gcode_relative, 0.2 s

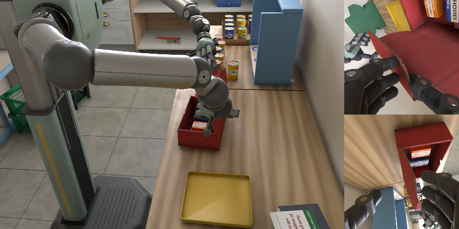R 576 -212 1029, 5 67 -74, -98 17 8, 54, tips 0 -36 145, 23 35 146, 0 35 147, -23 35 147. L 548 86 1024, 22 -90 -37, 50 43 -75, 9, tips 0 16 146, 23 -15 148, 0 -11 147, -23 -11 147. Base. Camera 573 -1073 1642, -13 80 -58, 99 13 -5

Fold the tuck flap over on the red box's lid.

T1 G91 G1 X5.7 Y1.5 Z1.3 A1.2 B-3.1 C5.2 S53.9
T2 G91 G1 X2.6 Y1.1 Z-8.9 A-0.6 B-12.6 C0.3 S0.0
T2 M100 (thumb) 0.0 -1.4 -0.2
T2 M100 (index) 0.0 2.0 -1.4
